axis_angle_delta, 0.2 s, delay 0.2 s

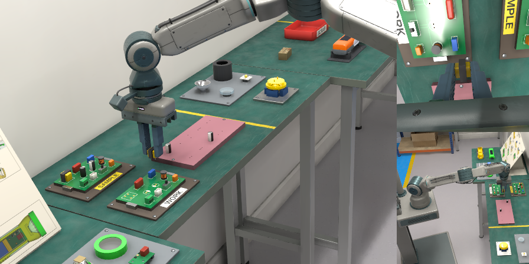R 710 -39 66, 1 -1 -100, 96 -27 1, 20. Camera 228 1155 700, 27 -86 -42, -96 -27 -7

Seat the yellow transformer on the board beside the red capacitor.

position: 1.4 9.3 -0.2; rotation: 0.87 -0.45 0.20 0.1; gripper: 0.0
